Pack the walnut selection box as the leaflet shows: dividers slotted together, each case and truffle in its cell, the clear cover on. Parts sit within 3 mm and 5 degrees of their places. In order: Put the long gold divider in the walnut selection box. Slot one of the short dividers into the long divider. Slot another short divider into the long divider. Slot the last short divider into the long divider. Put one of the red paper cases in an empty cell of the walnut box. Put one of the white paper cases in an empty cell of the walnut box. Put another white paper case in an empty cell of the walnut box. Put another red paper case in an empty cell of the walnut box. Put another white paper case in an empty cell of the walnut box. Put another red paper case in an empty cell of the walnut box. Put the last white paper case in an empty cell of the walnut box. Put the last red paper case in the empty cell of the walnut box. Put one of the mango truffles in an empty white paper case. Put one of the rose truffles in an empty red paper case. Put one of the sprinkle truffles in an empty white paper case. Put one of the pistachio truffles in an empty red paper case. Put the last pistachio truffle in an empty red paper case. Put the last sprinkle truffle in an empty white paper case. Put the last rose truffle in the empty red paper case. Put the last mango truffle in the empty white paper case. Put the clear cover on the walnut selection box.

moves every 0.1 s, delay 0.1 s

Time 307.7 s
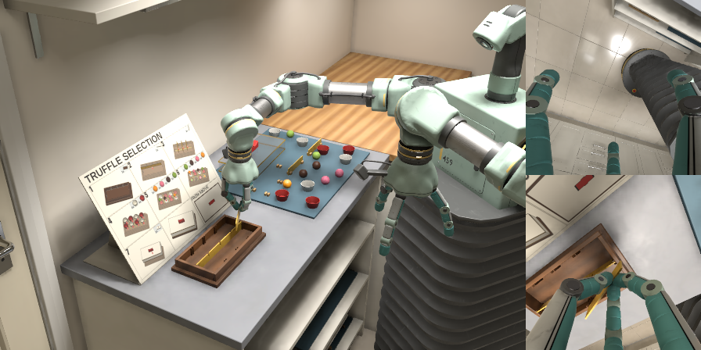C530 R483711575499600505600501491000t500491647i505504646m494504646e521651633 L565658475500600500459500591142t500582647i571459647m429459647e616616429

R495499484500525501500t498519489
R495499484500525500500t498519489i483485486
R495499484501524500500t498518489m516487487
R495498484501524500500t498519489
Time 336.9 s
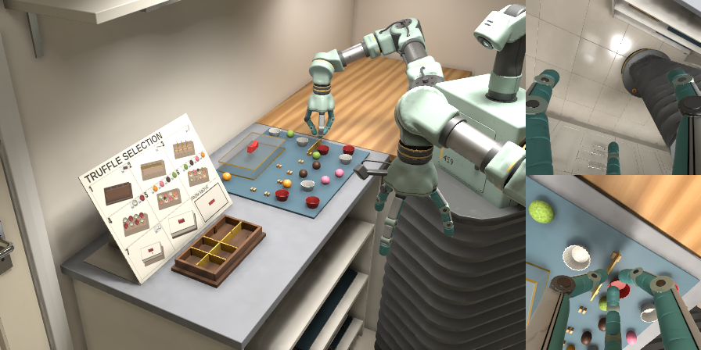C530 R546719702501600500588500452017t500483647i514508646m485508647e610632696 L565658475500600500459500591142t500582647i571459647m429459647e615616429

R501516501
hold
hold
Rt500505500i497498501m504498500
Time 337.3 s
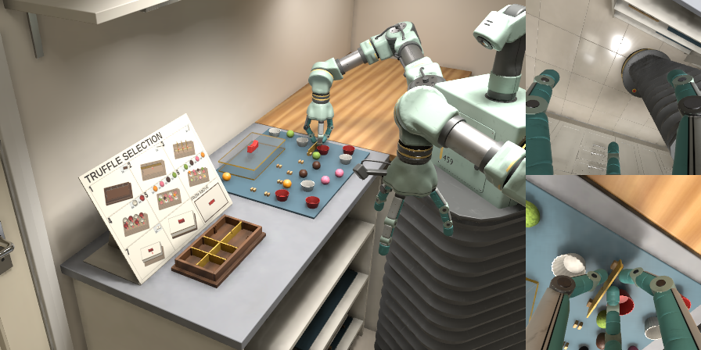C530 R546726703501600500588500452017t500483647i514508646m485508647e608634697 L565658475500600500459500591142t500582647i571459647m429459647e615616429

hold
Rt500506500i496498500m505498500
Rt500506500i495497500m505498500
Rt500505500i495497500m505498500
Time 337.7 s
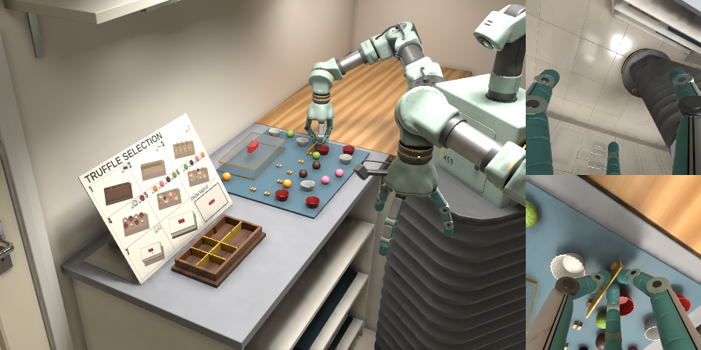C530 R546726703500600500588500452009t500488647i512507647m489506647e608634697 L565658475500600500459500591142t500582647i571459647m429459647e615616429

Rt500501500i495497500m505497500
Rt500500499i494496499m500499499
Rt500507497i494496496m505496496
Rt500514493i488492491m512492491
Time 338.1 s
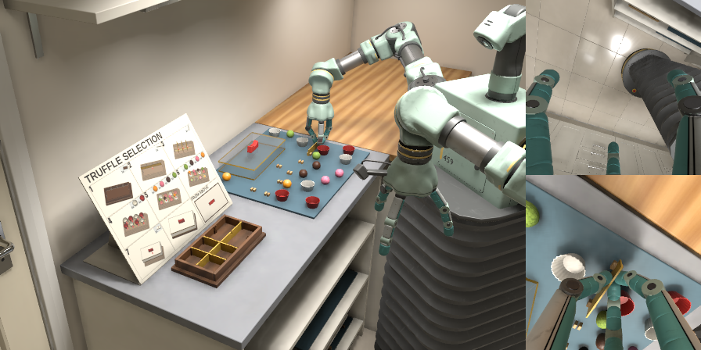C530 R546726703500600500588500452003t500489648i508505648m492505647e608634697 L565658475500600500459500591142t500582647i571459647m429459647e615616429

Rt500520489i482488485m520488486
Rt500519489i481487485m520487486
Ri482487486m519487486
hold
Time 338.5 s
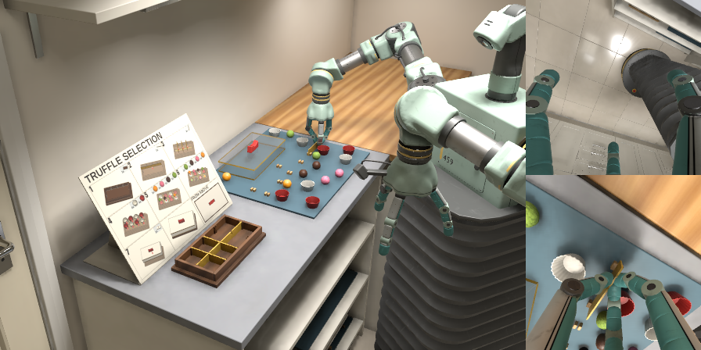C530 R546726703500600500588500452000t500492647i506505646m494505646e608634697 L565658475500600500459500591142t500582647i571459647m429459647e615616429

R502495499e502501500
R501488499e504500500
R501479499
R502469499
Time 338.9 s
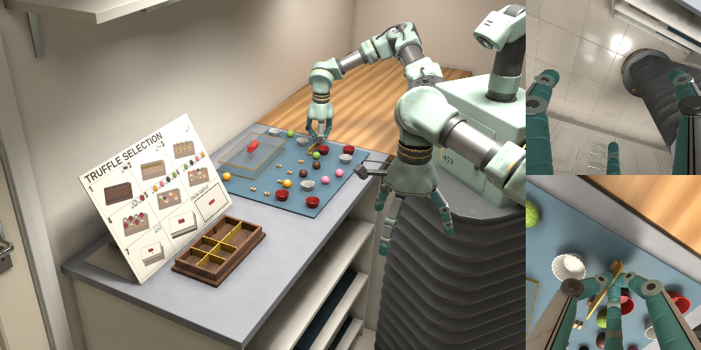C530 R546725703500600500588500452000t500492647i506504646m494505646e609634697 L565658475500600500459500591142t500582647i571459647m429459647e615616429

R502470500i483486486m517487487
R502479500
hold
hold
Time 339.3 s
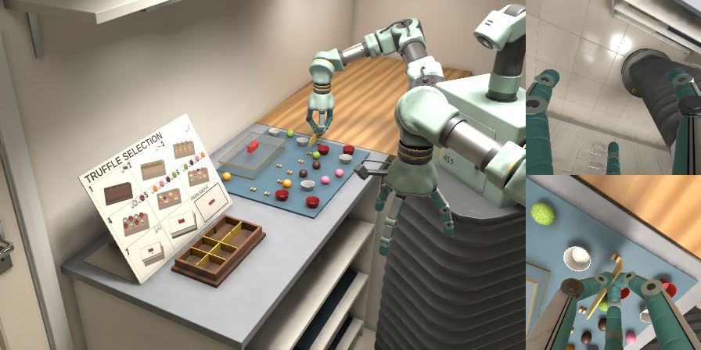C530 R546717703500600500588500452000t500492647i506504646m494505646e611631696 L566658475500600500459500591142t500582647i571459647m429459647e615616429

hold
hold
R495493487500504500500
R489488474500509500500
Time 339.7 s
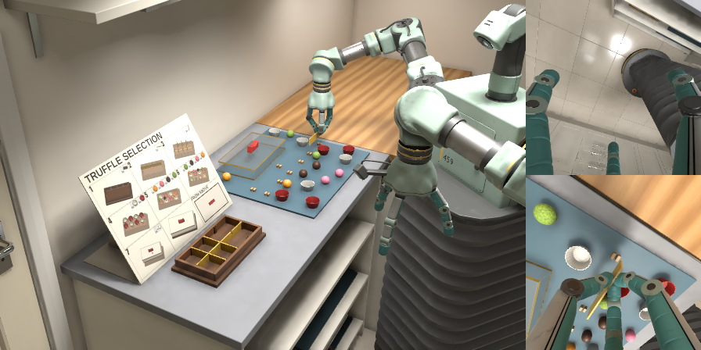C530 R546716703501600500588500452000t500492647i506504646m494505646e611631696 L565658475500600500459500591142t500582647i571459647m429459647e615616429

R481487456500514500500m517486487
R477490445501518500500e477506501
R473493438501520500500e469511501
R472495435501520500500e462515500
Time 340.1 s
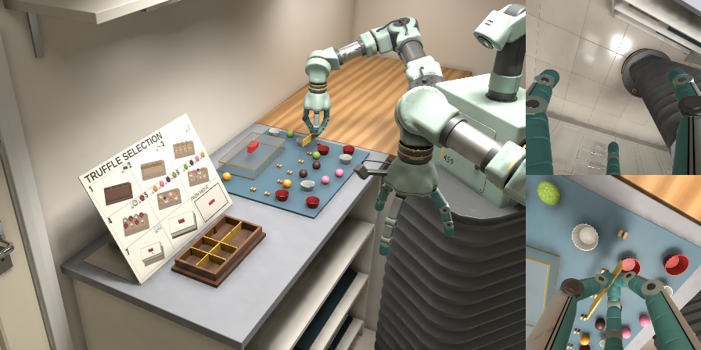C530 R541713692501600501581500441000t500492647i506504646m494504646e607630696 L565658475500600500459500591142t500582647i571459647m429459647e615616429

R472496435501521500500
R472497434501521500500t500519489i484485486m516486487
R472497434501521500500
R472497434500521500500
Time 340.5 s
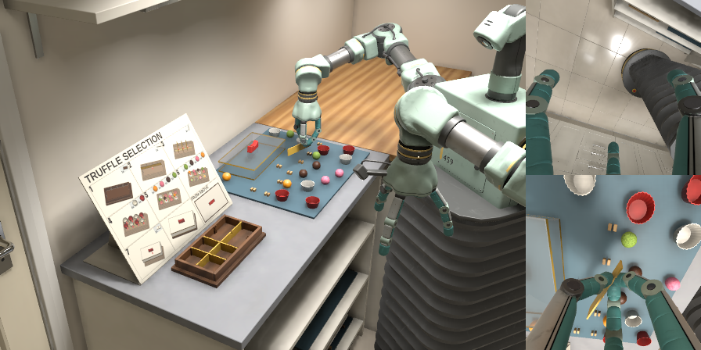C530 R531712670501600502564501424000t500492647i506504646m494504646e594635696 L565658475500600500459500591142t500582647i571459647m429459647e615616429

R472497434500521499500
R472497434500521499500
R471498434500521499500
R471498434501521500500
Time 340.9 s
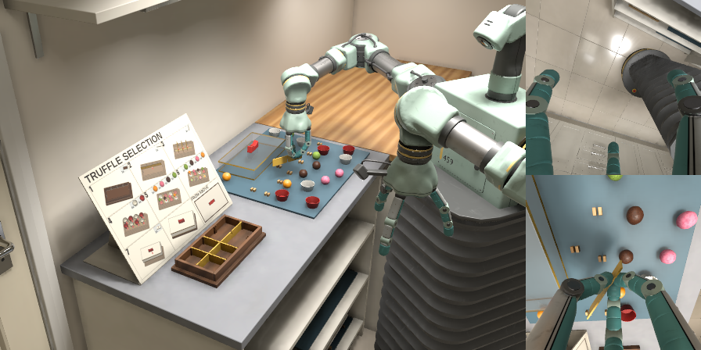C530 R522712649502600502545501410000t500492647i506504646m494504646e575642691 L565658475500600500459500591142t500582647i571459647m429459647e615616429

R471498434501521500500
R472498434501521500500
R472498435500521499500t500519488m515485487e442520453
R472498435500521499500e445517449
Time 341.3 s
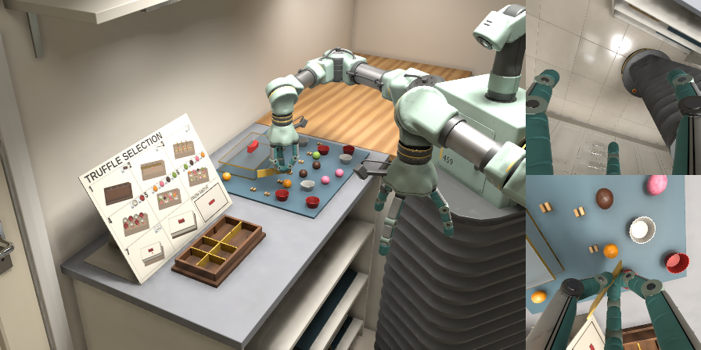C530 R512712627503600503522502402000t500492647i506504646m494504646e554651680 L565658475500600500459500591142t500582647i571459647m429459647e615616429

R472498435500521499500i485485487e449513447
R472499434501521500500
R472499434501521500500
R472498434500521500500
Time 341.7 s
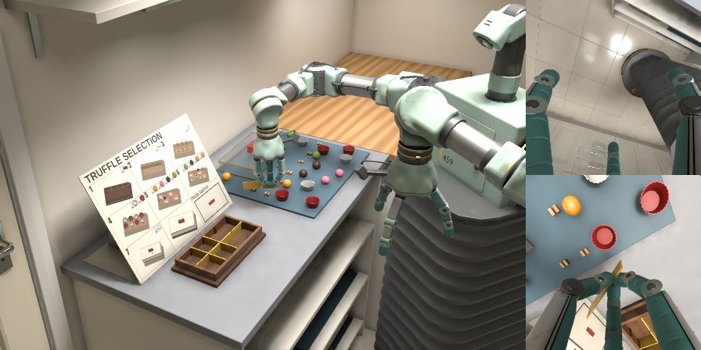C530 R502712605506600502498502400000t500491647i506504646m494504646e537656663 L565658475500600500459500591142t500582647i571459647m429459647e615616429

R472499435500521499500
R472499435500521499500
R472501436500520499500
R474502439500519500500
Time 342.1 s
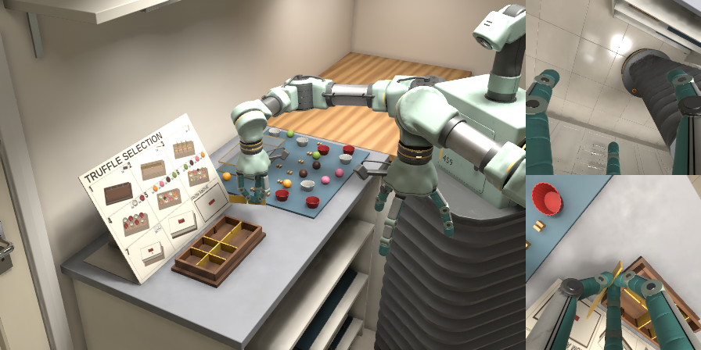C530 R492712584507600501474503404000t500491647i506504646m494504646e525659643 L565658475500600500459500591142t500582647i571459647m429459647e615616429

R478506448500517500500
R483509459500514500500
R490508476500509500500t500520488i486485488m514485488
R496505489
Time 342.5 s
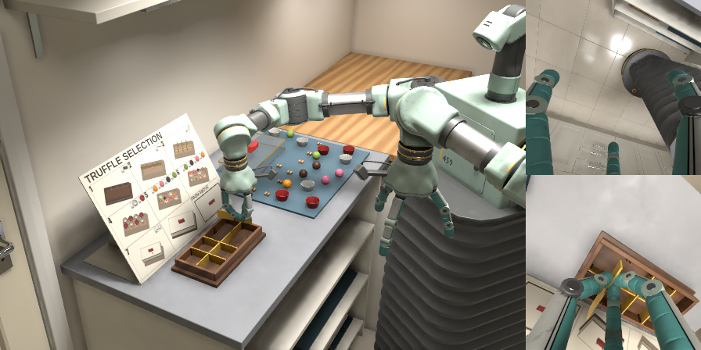C530 R484714565509600500455504411000t500491647i506504646m494504646e519661623 L565658475500600500459500591142t500582647i571459647m429459647e615616429

hold
hold
hold
hold
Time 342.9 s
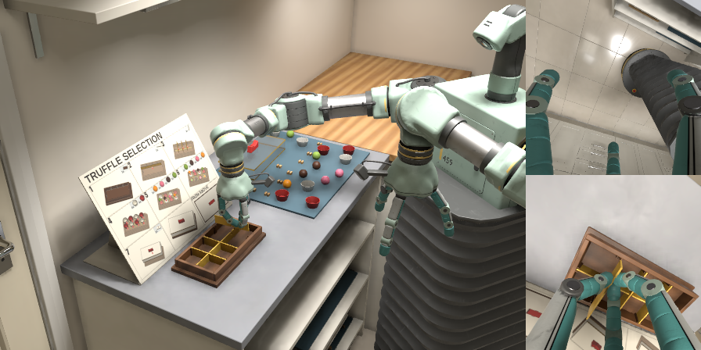C530 R483715562508600500451504413000t500491647i506504646m494504646e519662620 L566658475500600500459500591142t500582647i571459647m429459647e616616429

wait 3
R501498501
hold
Ri487484488
hold
hold
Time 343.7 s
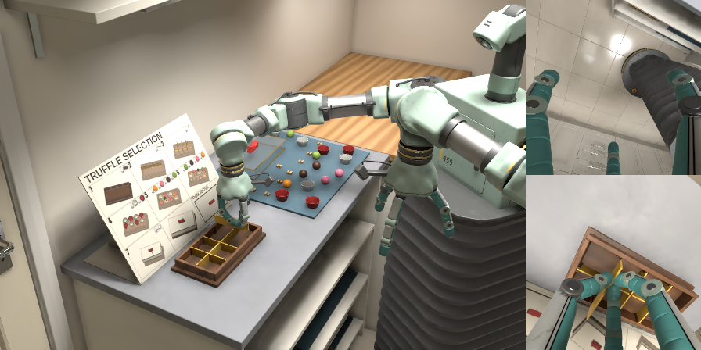C530 R482715562508600500451504413000t500491647i506504646m494504646e519662620 L566658475500600500459500591142t500582647i571459647m429459647e616616429

R501503501499500501500t499521487m513485489
R501507500499500502500
R502510500
R501510500
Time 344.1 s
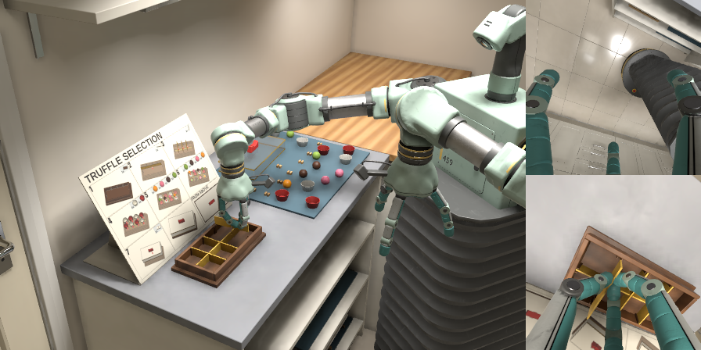C530 R482717562507600499451503413000t500491647i506504646m494504646e519663621 L566658475500600500459500591142t500582647i571459647m429459647e616616429

R500507501
R498503502
R498501502t499521487i488484489
hold
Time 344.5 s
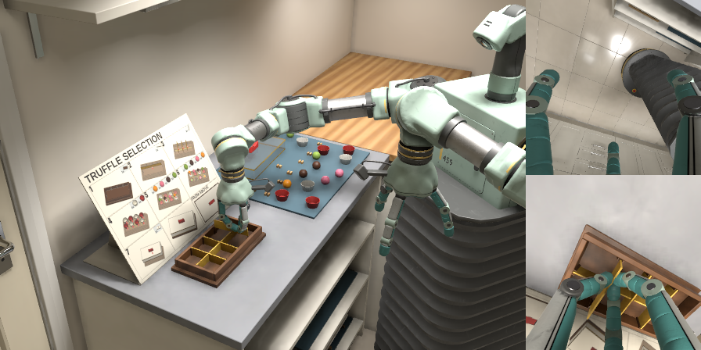C530 R482719563507600499451502413000t500491647i506504646m494504646e520664621 L565658475500600500459500591142t500582647i571459647m429459647e616616429

R501501501501500503500
R502503500502500505500
R503504500503500505500
R504503499
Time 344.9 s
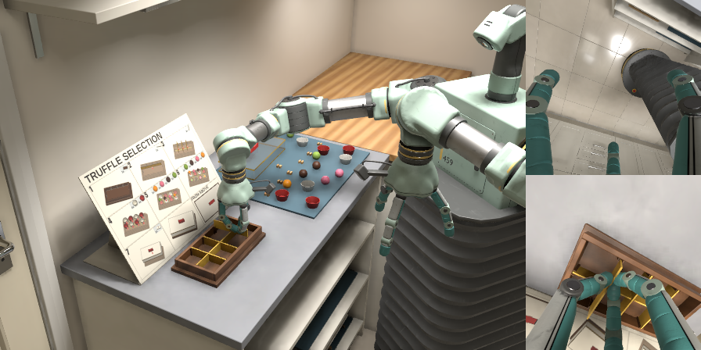C530 R482720563504600500451502413000t500491647i506504646m494504646e520665621 L566658475500600500459500591142t500582647i571459647m429459647e616616429

R503503499
R503504500t499521487i488484489m512484489
R502503500
hold
